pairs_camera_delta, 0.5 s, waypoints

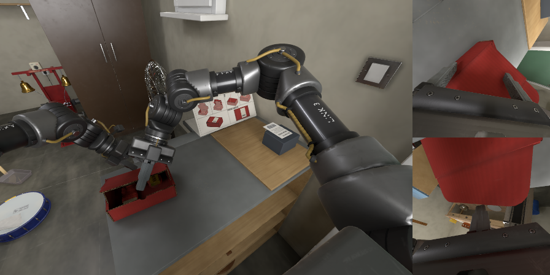R -174 127 446, -30 95 -4, 87 30 39, 0. L -238 104 612, 61 58 54, 76 -23 -61, 105. Base. Camera 1418, 0 -79 -62

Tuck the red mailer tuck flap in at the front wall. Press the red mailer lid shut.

R: position x=-5 y=+2 z=+11 rotation rx=-14.6 ry=+4.1 rz=-6.0 | L: position x=+0 y=+4 z=-1 rotation rx=+0.1 ry=-0.1 rz=+0.2 grip=-1 | base forward=+0 left=+0 turn_left=+0.0
